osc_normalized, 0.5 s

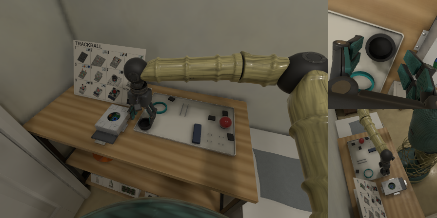R 541 243 871, 1 0 -100, 1 100 0, 78. Base. Camera 129 23 1369, 68 20 -70, 29 -96 0

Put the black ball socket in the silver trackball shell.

[0.006, -0.016, -0.072, 0.000, 0.000, 0.000, -0.39, 0.000, 0.000, 0.000]
